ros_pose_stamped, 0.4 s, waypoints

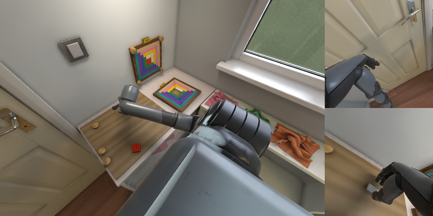R 573 -282 53, -1 -1 -100, 97 -23 -1, 29, tips 17 24 124, 26 69 125, 6 70 125, -13 40 67. L 495 472 236, 0 0 -100, -100 0 0, 96, tips 17 13 122, 29 -106 123, 6 -107 125, -18 -107 121. Base. Head -50 51. Camera 99 -59 639, 40 -49 -78, -77 -64 0
right_pose: {position: {x: 0.5729, y: -0.2821, z: 0.0530}, orientation: {x: -0.786, y: -0.619, z: 0.008, w: 0.001}}
right_gripper: {position: 0.0286}
right_thumb: {thumb_x: 0.0167, thumb_y: 0.0244, thumb_z: 0.1239}
right_index: {index_x: 0.0255, index_y: 0.0692, index_z: 0.1249}
right_middle: {middle_x: 0.0056, middle_y: 0.0697, middle_z: 0.1245}
right_ring: {ring_x: -0.0131, ring_y: 0.0403, ring_z: 0.0666}
left_pose: {position: {x: 0.4948, y: 0.4715, z: 0.2359}, orientation: {x: 0.707, y: -0.707, z: 0.000, w: 0.000}}
left_gripper: {position: 0.0960}
left_thumb: {thumb_x: 0.0168, thumb_y: 0.0126, thumb_z: 0.1220}
left_index: {index_x: 0.0291, index_y: -0.1060, index_z: 0.1235}
left_middle: {middle_x: 0.0056, middle_y: -0.1069, middle_z: 0.1246}
left_ring: {ring_x: -0.0180, ring_y: -0.1070, ring_z: 0.1210}
base: {forward: 0.0000, left: 0.0000, turn_left: 0.000}
head: {pan: -0.878, tilt: 0.888}

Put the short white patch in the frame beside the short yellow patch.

right_pose: {position: {x: 0.5735, y: -0.2803, z: 0.0289}, orientation: {x: -0.786, y: -0.619, z: 0.008, w: 0.001}}
right_gripper: {position: 0.0282}
right_thumb: {thumb_x: 0.0168, thumb_y: 0.0247, thumb_z: 0.1238}
right_index: {index_x: 0.0254, index_y: 0.0691, index_z: 0.1249}
right_middle: {middle_x: 0.0056, middle_y: 0.0692, middle_z: 0.1244}
right_ring: {ring_x: -0.0133, ring_y: 0.0403, ring_z: 0.0667}
left_pose: {position: {x: 0.4948, y: 0.4717, z: 0.2358}, orientation: {x: 0.707, y: -0.707, z: 0.000, w: 0.000}}
head: {pan: -0.876, tilt: 0.888}
